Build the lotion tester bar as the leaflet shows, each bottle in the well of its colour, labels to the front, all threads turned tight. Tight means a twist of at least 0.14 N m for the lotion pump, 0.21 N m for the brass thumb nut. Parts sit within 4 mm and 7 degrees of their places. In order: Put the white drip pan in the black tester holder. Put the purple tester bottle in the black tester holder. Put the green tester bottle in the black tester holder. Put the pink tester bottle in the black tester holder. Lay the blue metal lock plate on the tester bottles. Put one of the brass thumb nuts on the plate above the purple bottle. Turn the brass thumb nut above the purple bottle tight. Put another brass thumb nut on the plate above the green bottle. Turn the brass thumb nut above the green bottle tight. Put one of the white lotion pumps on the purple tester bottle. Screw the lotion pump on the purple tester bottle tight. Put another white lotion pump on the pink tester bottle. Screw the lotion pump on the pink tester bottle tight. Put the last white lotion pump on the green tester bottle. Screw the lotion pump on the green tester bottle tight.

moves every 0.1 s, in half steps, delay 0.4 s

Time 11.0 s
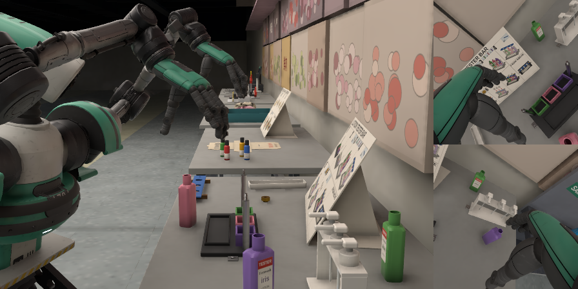C511 R488537474500600500595500468096t515488623i521606624m504606625r487607622l472604602e429510406 L500526566500600500405500532096t515512623i521394624m504394625r487393622l472396602e432534616

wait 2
Li501500500r500511501l500502501
Li502500500m501500500r500542494l502524507
Li502500500m502500500r502563467l506554496
Lr503550448l507560468
Ll505538455
Ll501511465
Ll500500486
Lr500499495l500499494
hold
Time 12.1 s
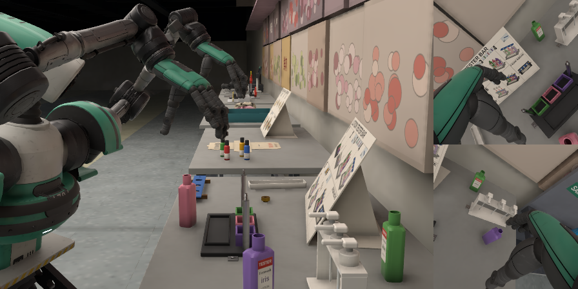C511 R488537474500600500595500468096t515488623i521606624m504606625r487607622l472604602e429510406 L500526566500600500405500532096t515512623i523395624m505394625r488451602l476439605e432534616

Ri501500500r500489501l500498501
Ri502500500m501500500r500458494l502476507
Ri502500500m502500500r502437467l506446496
Rm502500500r503450448l507440468
Rl505462455
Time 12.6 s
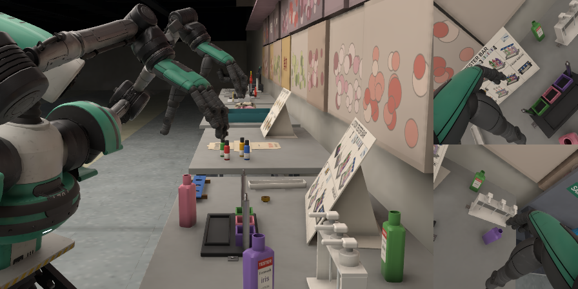C511 R488537473500600500595500468096t515488623i521606624m504606625r487607622l472604602e429510406 L500526566500600500405500532096t515512623i523394624m506394625r490460567l478462560e432534616

Rl501489465
Rl500500486
Rr500501495l500501494
hold
R500502500e498496499 Le503502502
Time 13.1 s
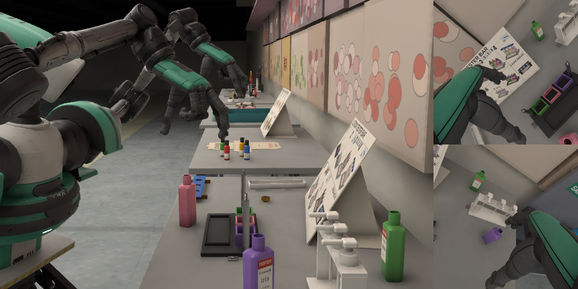C511 R488537473500600500595500468096t515488623i523606624m506606625r490539575l479538576e429510406 L500526566500600500405500532096t515512623i523394624m506394625r490460566l478461560e432534616

Re497490498 L500502500e505502503
Re497486498 Le509504505
Re496482495 Le509504505
Re495478497 Le501494507
Re493474496 L499500497e482476508
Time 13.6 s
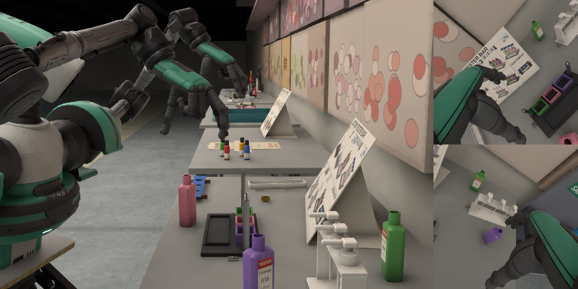C511 R488537473500600500595500468096t515488623i523606624m506606625r490540566l478539560e429510406 L500526566500600500405500532096t515512623i523394624m506394625r490460566l478461560e432534616

Re493474496 Le463460509
Re495474497 Le456452510
Re495472497 Le457450508
Re495470497 Le461452508
Re495472497 Le467456507
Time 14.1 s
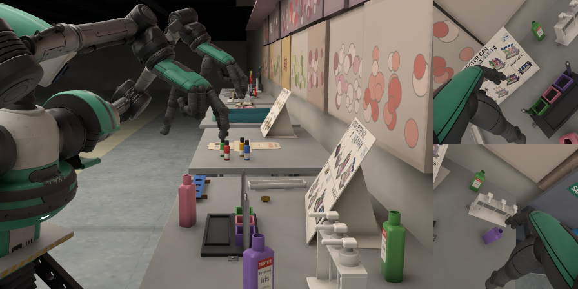C511 R488537474500600500595500468096t515488623i523606624m506606625r490540566l479539560e427505406 L500526566500600500405500531096t515512623i523394624m506394625r490460566l478461560e432533618

R498500499e495476497 Le472460505
Re497480498 L498500499e477466504
R500498500e496482500 L498498499e482472504
R500498500e497486501 Le486478501
Re498490499 Le492486502
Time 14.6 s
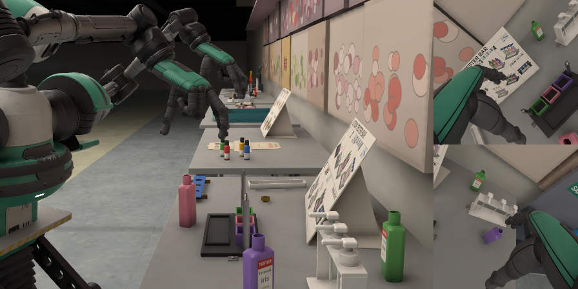C511 R488537474500600500595500468096t515488623i523606624m506606625r490540566l479539560e426497405 L500526566500600500405500531096t515512623i523394624m506394625r490460566l478461560e422521620

hold
hold
hold
hold
hold
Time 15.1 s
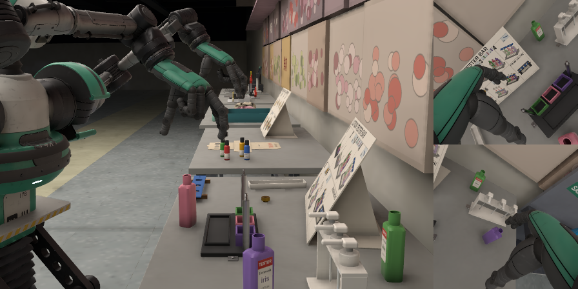C511 R488537474500600500595500468096t515488623i523606624m506606625r490540566l479539560e425493405 L500526566500600500405500531096t515512623i523394624m506394625r490460566l478461560e418515621

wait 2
R498500503503500502500
R493504508509500505500
R488510514516502509500e498506492
R483512523524504511500e497508489
R476514530532504516500e496512486
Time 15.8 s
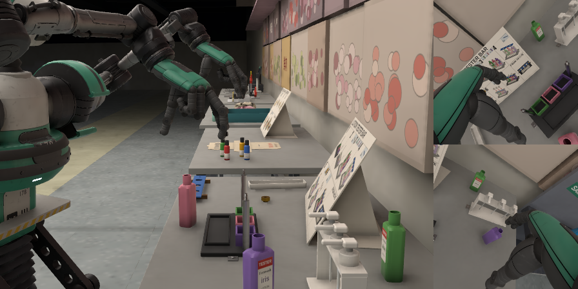C511 R488537473500600500595500468096t515488623i523606624m506606625r490540566l479539560e425493405 L500526566500600500405500531096t515512623i523394624m506394625r490460566l478461560e418515621

R470512538541506521500e495516481
R465510542549510527500e494520478
R461502549556512531500e491522475
R457492554563516535500e489526471
R455478557569520541500e489528471
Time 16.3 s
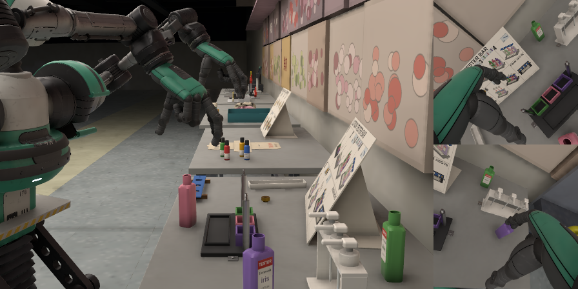C511 R484539479493598517594513467096t515488623i523606624m506606625r490540566l479539560e425495403 L500526566500600500405500531096t515512623i523394624m506394625r490460566l478461560e418515621

R456462558572526547500e488532468
R461446554577530554500e486538467
R470428545581536561500e483538468
R485412531584540567500e480542466
R501398514587542574500e475540466
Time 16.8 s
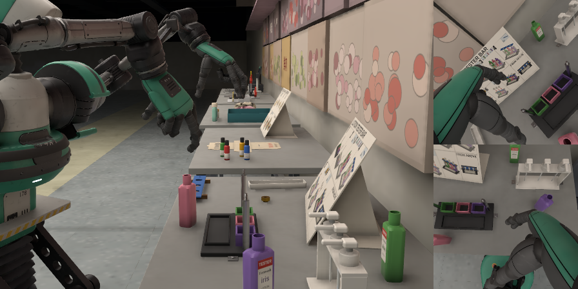C511 R475539492475578558583547472096t515488623i523606624m506606625r490540566l479539560e423501396 L500526566500600500405500531096t515512623i523394624m506394625r490460566l478461560e418515621

R517394494588544581500e468544462
R537394470589548588500e466540463
R557400447587548594500e463542464
R573418422589548600500e463544468
R586442399589548604500e458546468
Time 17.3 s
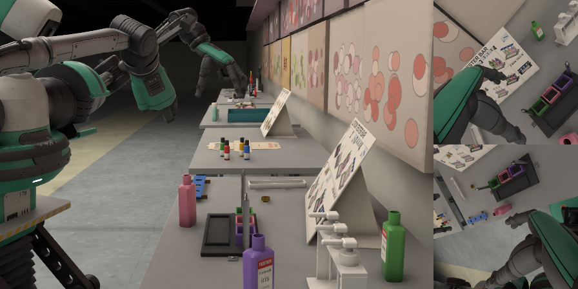C511 R468517505481499598537593508096t515488623i523606624m506606625r490540566l479539560e418510388 L500526566500600500405500531096t515512623i523394624m506394625r490460566l478461560e418515621

R594470380588546606500e456542471 L500498500
R594496363588546606500
R592518338590550605500
R584534307595558601500
R572544270595566592500e435548478
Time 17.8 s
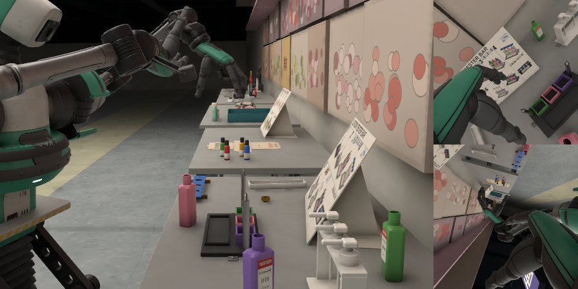C511 R485492489549442565482566573096t515488623i523606624m506606625r490540566l479539560e409519380 L500526566500600500405500531096t515512623i523394624m506394625r490460566l478461560e418515621

R547556250590570584500e433546481
R517572251583570578500e431538485 Le500498500
R485582272577568572500e437526490
R456582299568562567500e438514493
R434586331564556563500e441510495
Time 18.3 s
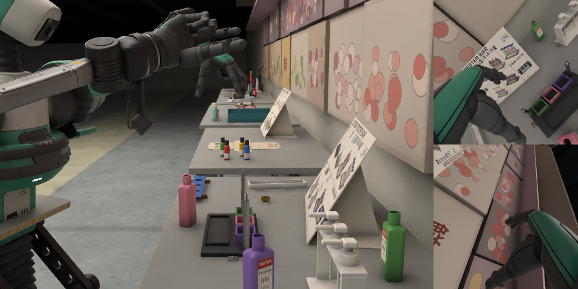C511 R509498442599489493504477597096t515488623i523606624m506606625r490540566l479539560e395529374 L500526566500600500405500531096t515512623i523394624m506394625r490460566l478461560e418515621

R418576363557550559500e445502497
R409568392552544554500e453498499
R405554415547538551500e459494500
R404544438543534547500e461490501
R408530456539528542500e470488501
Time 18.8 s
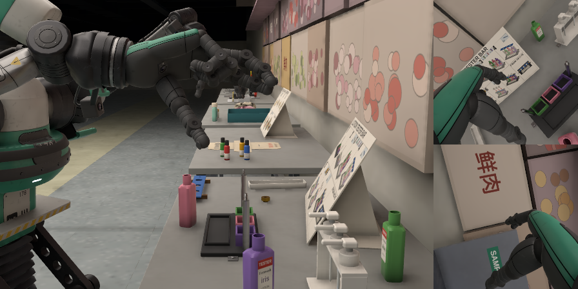C511 R503521387569562462572450548096t515488623i523606624m506606625r490540566l479539560e378535371 L500526566500600500405500531096t515512623i523394624m506394625r490460566l478461560e418515621

R416522470532524536500e474490502
R427514480528518532500e478490502
R438508488522514526500e483490502
R448502492518512521500e487492502
R459500496514508517500
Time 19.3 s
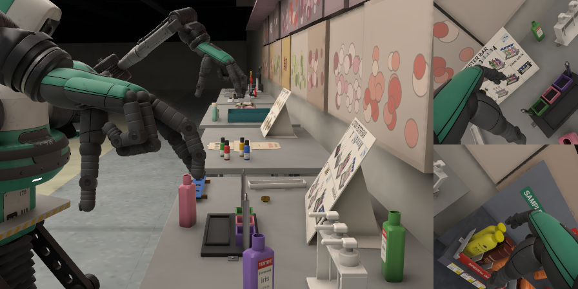C511 R478536368525595480597475505096t515488623i523606624m506606625r490540566l479539560e367533371 L500526566500600500405500531096t515512623i523394624m506394625r490460566l478461560e418514621

R471498498509506512500
R484500500505502507500
hold
hold
hold
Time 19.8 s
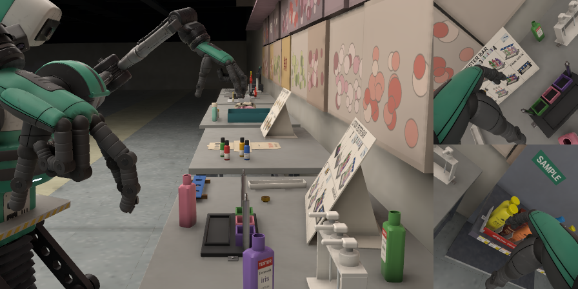C511 R462538366503600498599496490096t515488623i523606624m506606625r490540566l479539560e362530372 L500526566500600500405500531096t515512623i523394624m506394625r490460566l478461560e418514621

B500503501
B500509505
B501519511
B501530517
B501539522
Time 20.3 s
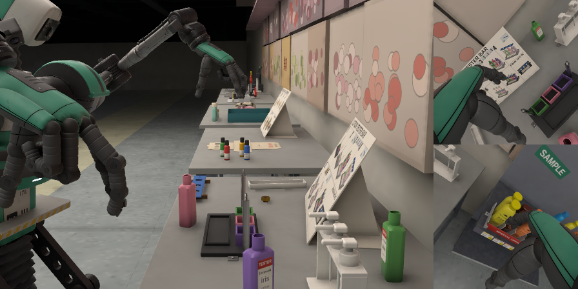C511 R460538366500600500599500489096t515488623i523606624m506606625r490540566l479539560e362529372 L500526566500600500405500531096t515512623i523394624m506394625r490460566l478461560e418514621

B500547527
B501553530
B501557532
B501559534
B500561535
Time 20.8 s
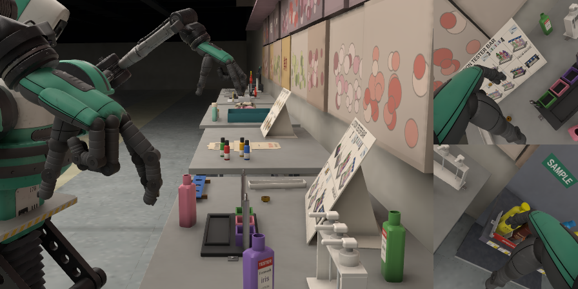C511 R469538379500600501600500493096t515488623i523606624m506606625r490540566l479539560e371529381 L501525580500600501404500527096t515512623i523394624m506394625r490460566l478461560e416514632

B500561535
B500559533
B501554531
B501549528
B501541524
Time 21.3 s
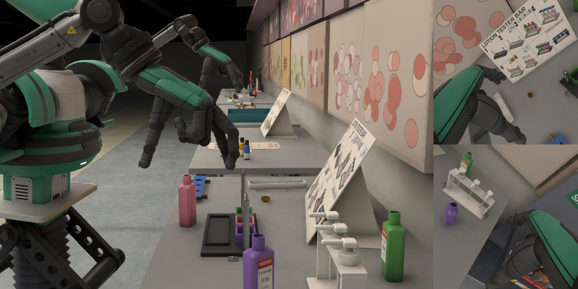C511 R491538418500600500600500505096t515488623i523606624m506606625r490540566l479539560e393529408 L499526621500600500401500516096t515512623i523394624m506394625r490460566l478461560e409514663

B500533519
B500523513
B500514508
hold
hold
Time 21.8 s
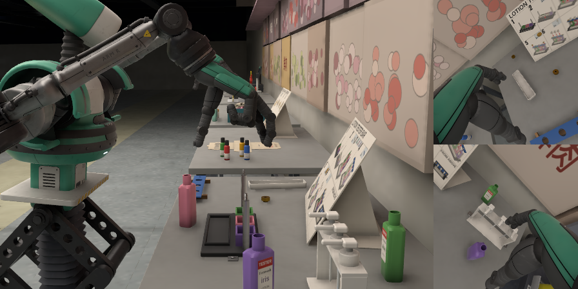C511 R507538456500600500599500515096t515488623i523606624m506606625r490540566l479539560e411530435 L494526659500600500400500506096t515512623i523394624m506394625r490460566l478461560e400514690

hold
hold
hold
hold
hold
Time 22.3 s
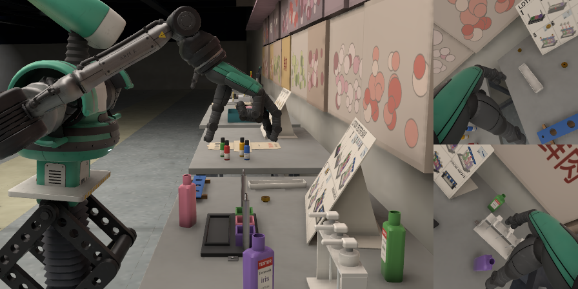C511 R510538465500600500598500518096t515488623i523606624m506606625r490540566l479539560e414529442 L492526668500600500400500503096t515512623i523394624m506394625r490460566l478461560e397514696

hold
hold
L518522496500488500500t500495501i500508501m500505500
L540548495500474500500t500490501i500514501m500511500
L563576489500458500500t500489501i501514500m500512500
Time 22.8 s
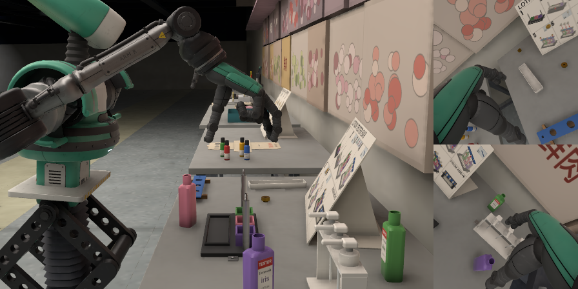C511 R510538465500600500598500518096t515488623i523606624m506606625r490540566l479539560e414529442 L492526668500600500400500503096t515512623i523394624m506394625r490460566l478461560e397514696

L577590485500446500500t500487500i501511500m500512500
L583600482500438500500t500488500i500512500m500512500
L585604483501432498500t500488500i500513500m500512500
L586604486501428498500t500487500i500512500m500512500
L584604485503426499500t500489500i500512500m500512500e636608449
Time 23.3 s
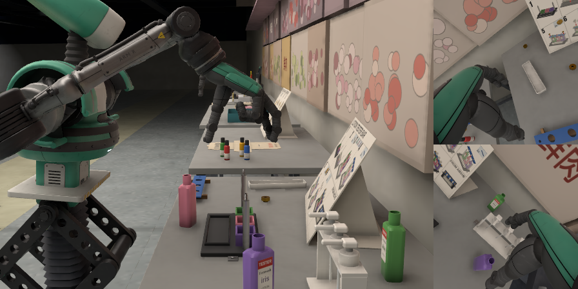C511 R510538464500600500598500518096t515488623i523606624m506606625r490540566l479539560e414529442 L498534666500600500401500487082t515503624i523408625m506404625r490460566l478461560e403515697

L582604484502424501500t500490500i500510500m500512500
L583604482503426499500t500491500i500505500m500511500
L583604482503426499500t500491500i500503500m500505500
L582606484503430499500t500497500m500503500
L578606486502434501500
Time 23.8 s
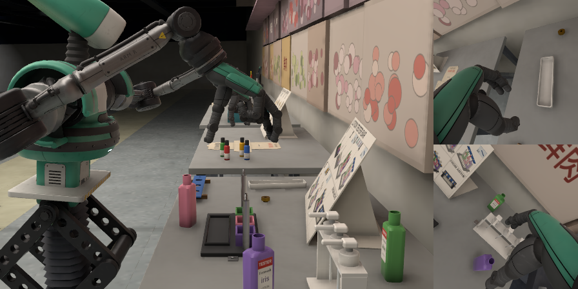C511 R510538465500600500598500518096t515488623i523606624m506606625r490540566l479539560e414529442 L520560663500600499425499434044t515484624i524427625m506423625r490460566l478461560e435540693

L573604488502440501500t500497499i500503499m500504499r500500499l500499499
L557586488503452499500t500498500i500501500m500501500r499500500
L539566492503466499500t500497500i500502500m500501500r500500499
L520534497501482498500t500493499i499503500m500503499r500500498l501500498
L504512500t499500500i500499500m500499500r500500501l501500501
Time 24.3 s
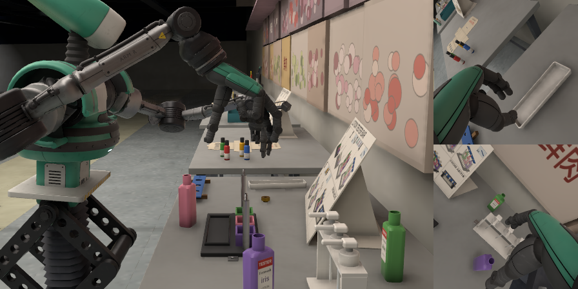C511 R510538464500600500598500518096t515488623i523606624m506606625r490540566l479539560e414529442 L541586658499600499478499403027t515475624i524433625m506433625r490460566l478461560e460555671

Lt500502500r500500501
hold
hold
L504526500
L504550500501498498500t500498500i500502500m500502500e500508491
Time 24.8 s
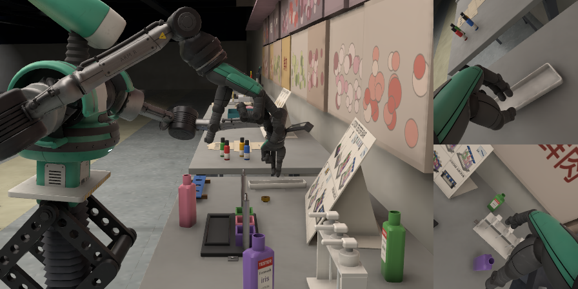C511 R510538464500600500598500518096t515488623i523606624m506606625r490540566l479539560e414529442 L550600657499600500504500400018t515469624i523436625m506436625r490460565l479461558e469558656

L503556499t500496500i500505500m500505500
L502540501
L500524500t500496500i500505500m500505500
Lt500497500i500505500m500505500
Lt500497500i500505500m500505500
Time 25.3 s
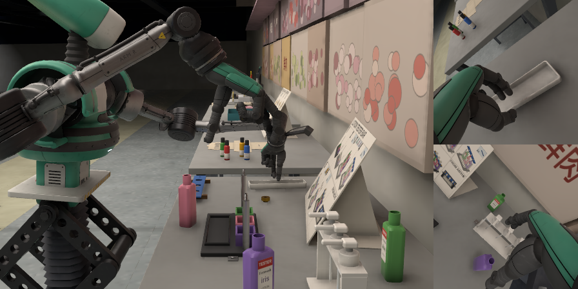C511 R510538464500600500598500518096t515488623i523606624m506606625r490540566l479539560e414529442 L550605657500600500504500400023t515472624i524434625m506434625r490460566l479461560e469559655

Lt500497500i500505500m500505500
Lt500497500i500505500m500505500
Lt500496500i500505500m500505500
Li500505500m500505500
Lt500496500
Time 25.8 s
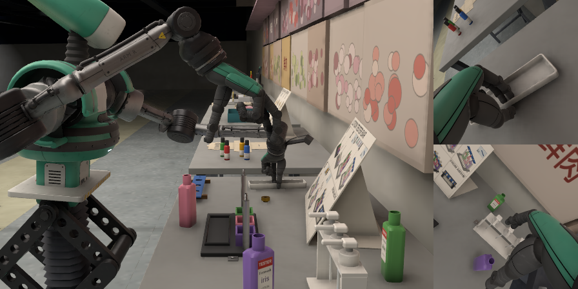C511 R510538464500600500598500518096t515488623i523606624m506606625r490540566l479539560e414529442 L550611657500600501504501400010t515467624i524442625m506442625r490460566l479461560e469560654

L500492500t500496499i499502499m500502499
L500476500t501490496i498505497m500504497r500500497l500500498
L500464500t501484493i498507496m500507495
L500458500t502484494i498508497r500500497l501500497
L500466500m499508496r500500497
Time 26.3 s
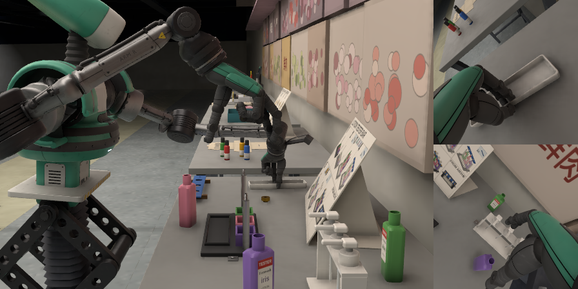C511 R510538464500600500598500518096t515488623i523606624m506606625r490540566l479539560e414529442 L550610657500600501504501400000t515464625i524448626m506448626r490460566l479461560e469560654

L499482502r500500497l501500498
Lr500500497l500500498
Lr500500497l500500498
hold
L497496496i498509496r500499497l500499498
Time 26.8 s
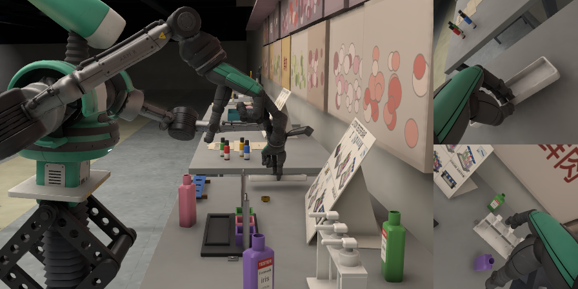C511 R510538464500600500598500518096t515488623i523606624m506606625r490540566l479539560e414529442 L550603657500600501504501400000t516461623i524448626m507448625r490460563l479461557e469558655

L491482483500506500500
L483464465502514501500
L471448441503522499500i497507497r499499499l500499498e491494525
L461440421503528499500e497460539
L455438411503532499500e504430543
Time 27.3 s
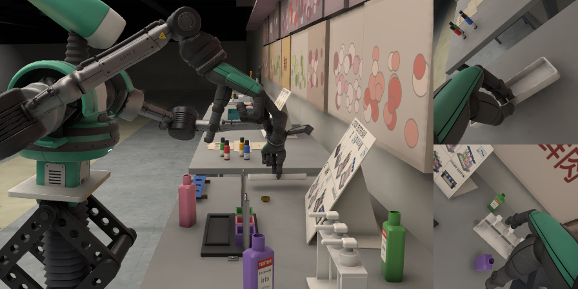C511 R510538464500600500598500518096t515488623i523606624m506606625r490540566l479539560e414529442 L550602656500600501504501400000t516462624i524449625m506449625r490459558l479460553e469558655

L452440409502534501500i498508497r500499499e508418534
L448446407501536503500e510426519
L448450407502536501500e511434509
L449452406502538501500e515438497
L449454406502538501500e516450488
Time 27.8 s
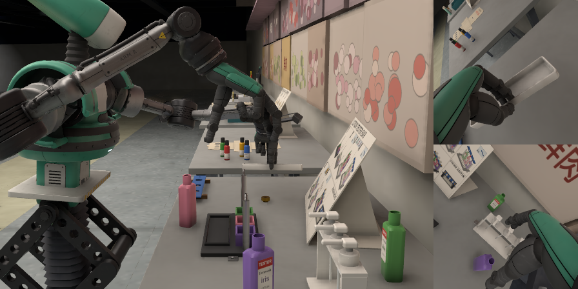C511 R510538464500600500598500518096t515488623i523606624m506606625r490540566l479539560e415530442 L542589639502600503482504402000t515462624i523448625m506449625r490458557l478459551e468551663

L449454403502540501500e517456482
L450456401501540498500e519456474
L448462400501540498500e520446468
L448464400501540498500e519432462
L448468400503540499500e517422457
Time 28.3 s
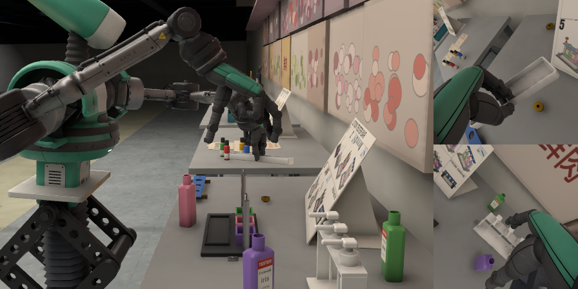C511 R510538464500600500598500518096t515488623i523606624m506606625r490540566l479539560e415530442 L529577616503600505451506413000t516461624i523448626m506449625r490458556l478459551e471536664

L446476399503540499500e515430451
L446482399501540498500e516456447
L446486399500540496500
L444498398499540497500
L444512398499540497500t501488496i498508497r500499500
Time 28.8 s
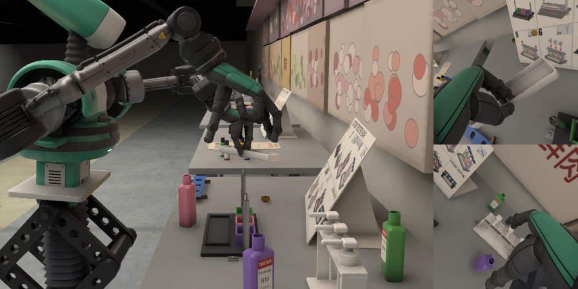C511 R510538464500600500598500518096t515488623i523606624m506606625r490540566l479539560e415529442 L517569593507600505427509433000t516462624i523448626m506449625r490458556l478459551e475521656

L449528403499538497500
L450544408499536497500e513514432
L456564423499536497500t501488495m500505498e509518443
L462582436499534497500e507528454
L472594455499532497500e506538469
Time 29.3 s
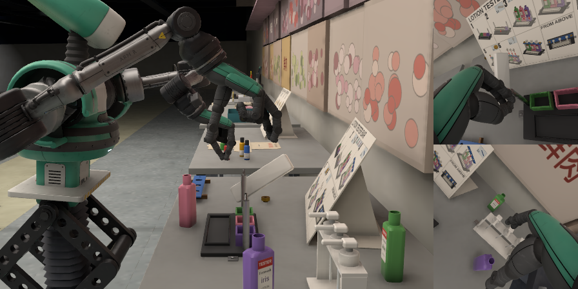C511 R510538464500600500598500518096t515488623i523606624m506606625r490540566l479539560e414529442 L502568565512599503407512465000t516457623i523450625m506452624r490457556l478459551e480515640

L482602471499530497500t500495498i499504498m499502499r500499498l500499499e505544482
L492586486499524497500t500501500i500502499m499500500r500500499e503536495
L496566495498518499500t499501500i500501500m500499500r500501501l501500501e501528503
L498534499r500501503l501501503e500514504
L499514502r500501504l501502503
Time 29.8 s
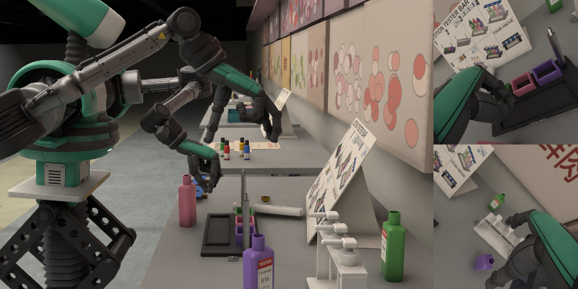C511 R510538464500600500598500518096t515488623i523606624m506606625r490540566l479539560e414529442 L493587548515599500401515494000t516457623i523450625m506452624r490457556l478459551e482521626

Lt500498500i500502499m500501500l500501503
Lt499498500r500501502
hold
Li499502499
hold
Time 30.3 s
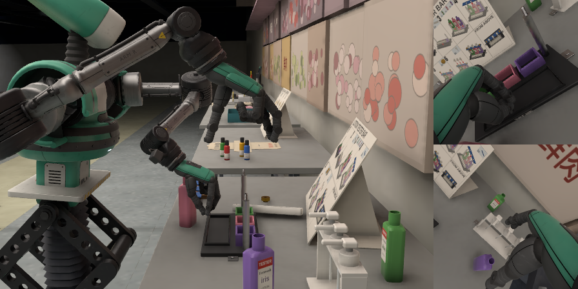C511 R510538464500600500598500518096t515488623i523606624m506606625r490540566l479539560e414529442 L492599546516599498401516505000t515460623i524450626m506451624r490458559l479459553e483527626

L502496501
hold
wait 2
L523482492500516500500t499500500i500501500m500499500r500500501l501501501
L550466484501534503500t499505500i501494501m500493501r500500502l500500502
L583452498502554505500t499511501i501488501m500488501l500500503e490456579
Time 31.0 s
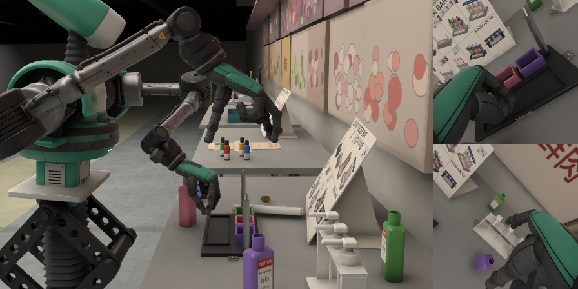C511 R510538464500600500598500518096t515488623i523606624m506606625r490540566l479539560e414529442 L493598546516599498401516505000t515459624i524450625m506451625r490459560l478459554e483527626

L600452521502570505500t500512500i500485500m500485500r500500502l500500503e480450603
L602456543502574505500i500488500m500489500r500500502
L589468554503570504500i499494499r500500502e470456584
L576478556501566503500t500502500r500500502l500500501e473456561
L567484553501558503500e481470542
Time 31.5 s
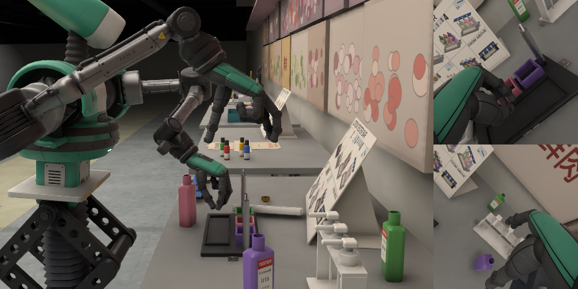C511 R510538464500600500598500518096t515488623i523606624m506606625r490540566l479539560e414529442 L501593545513599497404513525005t515464624i524445626m506445625r490459562l478460556e482522633

L557488550502548501500r500501501l501501501
L552494547503544499500r500501501
L548498549503546499500e500570530
L547504560504552500500e497596530
L546514574506560501500e498604515
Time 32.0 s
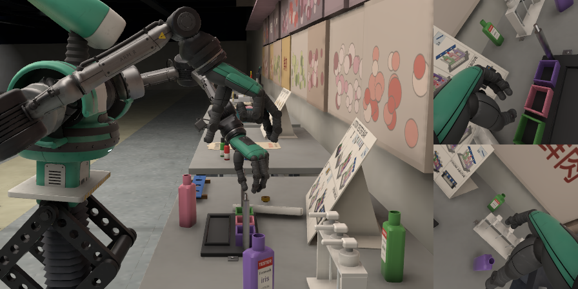C511 R510538464500600500598500518096t515488623i523606624m506606625r490540566l479539560e415530442 L522586556505600494434508575024t515473624i523433625m506434625r490459565l478460559e476512652

L544522582504564500500e504588493
L531544593504572500500
L516558596505574498500
L496562578505560498500
L485550549505542498500
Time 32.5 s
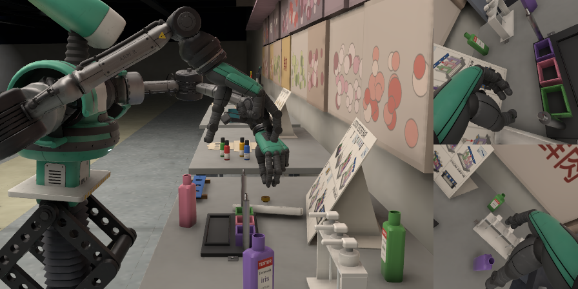C511 R510538464500600500598500518096t515488623i523606624m506606625r490540566l479539560e414529442 L535586571502600496471504596025t515473624i523433625m506434625r490460566l479461560e475528658

L486528524504522497500
hold
hold
hold
L499526497502498501500
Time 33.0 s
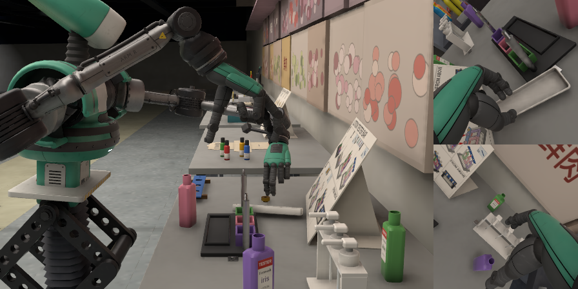C511 R510538464500600500598500518096t515488623i523606624m506606625r490540566l479539560e415530442 L537598591501600499523501597025t515473624i523433625m506434625r490460566l479461560e475541655

L497550496t500498500i500501500m500503500
L497558498502498501500t500496500i500503500m500505500
L500542500m500504500
L500522500i500503501
Lt500499500i501500500m500501499
